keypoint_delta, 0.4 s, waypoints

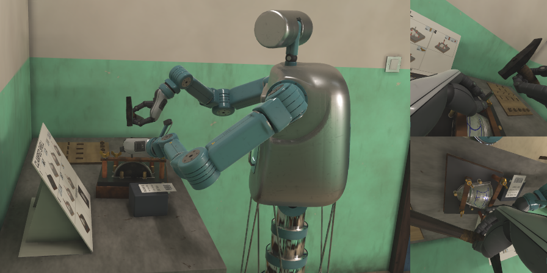R -236 432 1864, -94 28 18, 12 79 -60, 11, tips 9 36 122, 19 60 124, 5 64 124. L -227 529 1786, -21 35 91, 97 0 23, 2, tips 16 -39 124, 23 -56 126, 4 -57 126. Base. Camera 1535, 2 26 97, 100 -6 0

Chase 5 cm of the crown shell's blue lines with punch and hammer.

R499457502501508493498491506t510522491i501483493m500491497 L499500501496500498505500500t502479491i498514495m501508496 B500500500
